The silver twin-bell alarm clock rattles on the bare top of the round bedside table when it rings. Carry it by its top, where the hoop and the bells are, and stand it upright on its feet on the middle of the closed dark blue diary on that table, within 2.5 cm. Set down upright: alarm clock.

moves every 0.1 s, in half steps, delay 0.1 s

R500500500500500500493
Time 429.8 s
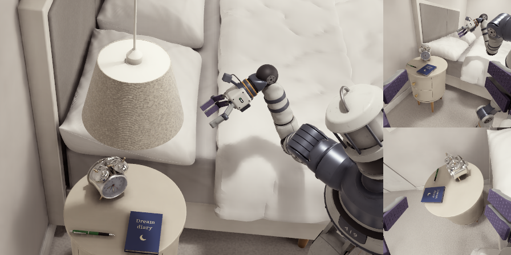C543 R534799575424555466489540591120e610825581 L577786412462514591592496539120e656750381

R482502500502498500500e505490510
R456506499506494501484e498480518
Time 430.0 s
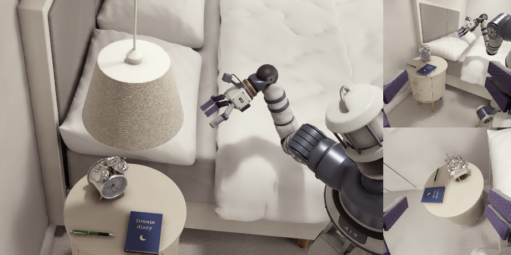C543 R533799575424555466488540591120e610824582 L577786412462514591592496539120e656750381

R427510496508488503500e474478523
R409512494511484505474e450480520
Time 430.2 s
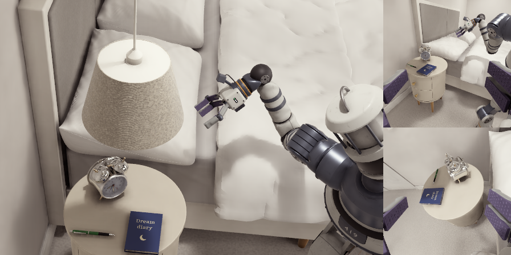C543 R526800575425556464484537592115e608822585 L577786412462514591592496539120e657750381

R401514495513484505500e437480517
R399514495515484504488e433476515
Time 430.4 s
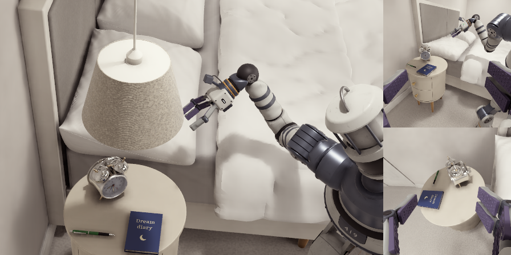C543 R516802574427557462477533592094e602819586 L577785412462514591592496539120e657750381

R397516493515484504500e433474513
R396518491517482506489e433472509
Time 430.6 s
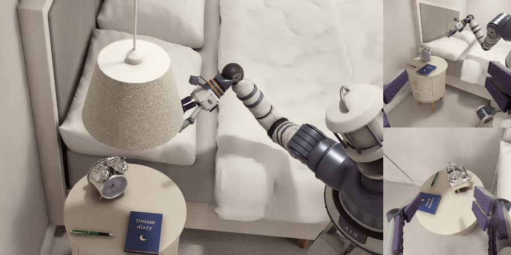C543 R505803573429558459471528591085e594816588 L577786412462514591592496539120e657750381

R398520489517482506500e432470505
R400522489517482506490e432468501
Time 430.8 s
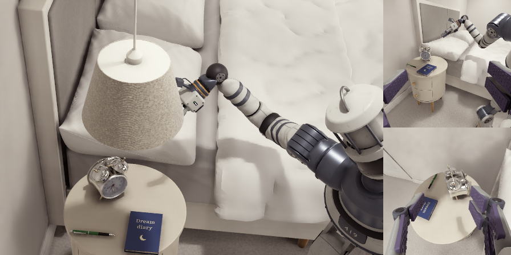C543 R494806572431559457463523590075e587813589 L577786412462514591592496539120e657750381

R404526484517480508500e435468497
R409532480517480508494e439468495
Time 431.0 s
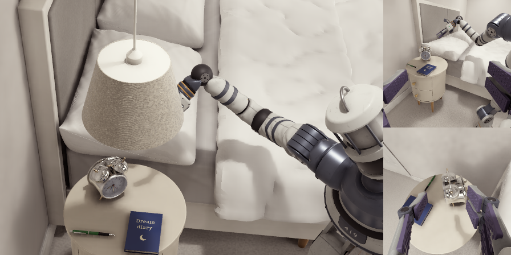C543 R484808570434560455456517588066e579809589 L577786412462514591592496539120e657750381

R423534478517484506500
R442532480513488505500
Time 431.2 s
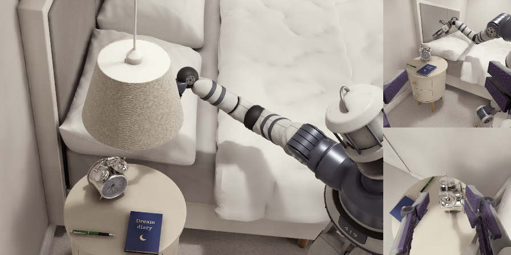C543 R476812568436562454450511586060e573806588 L577786412462514591592496539120e657750381

R464522486509492505500
R485510494
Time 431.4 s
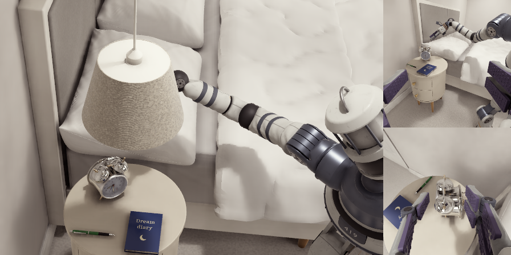C543 R472815566437562454446508584060e570804587 L577786412462514591592496539120e657750381

hold
hold
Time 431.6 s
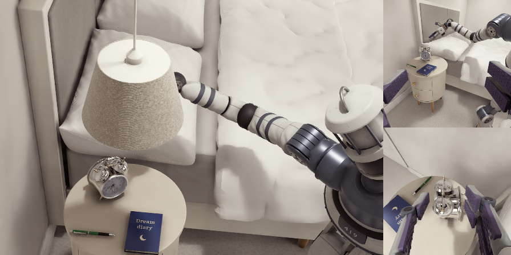C543 R471815566436562454446507584060e570805587 L577786412462514591592496539120e657750381

hold
R493512487500500500494
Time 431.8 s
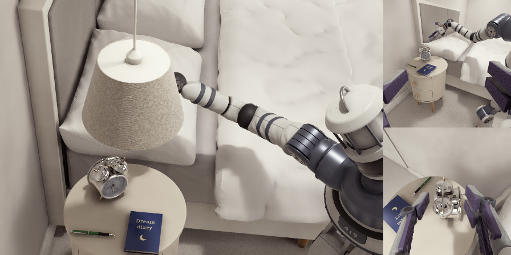C543 R471815566436562454446507584060e570805587 L577786412462514591592496539120e657750381

R487526473500500500487
R478536466
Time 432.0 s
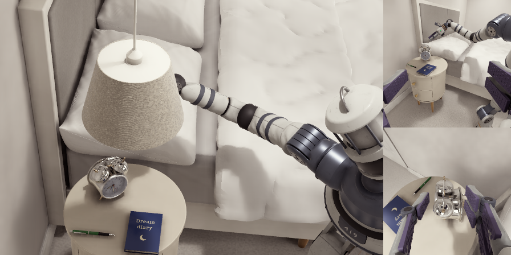C543 R470817563436562454446507584060e570805586 L577786412462514591592496539120e657750381

R474540467500500500481
R473540471
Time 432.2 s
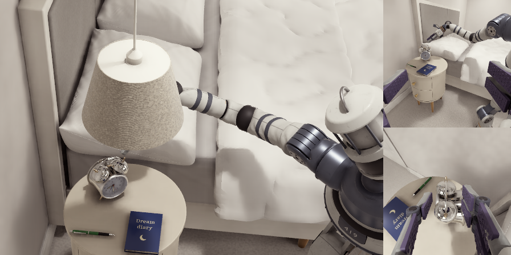C543 R467822560436562454446507584041e568806585 L577786412462514591592496539120e657750381

R475538477500500500497
R478530484e489494495
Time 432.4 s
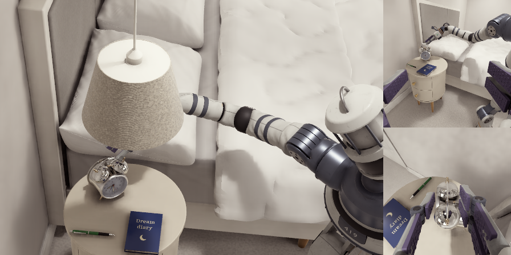C543 R465826557437562454446507584038e567806584 L577786412462514591592496539120e657750381

R485522488e492494497
R491512495
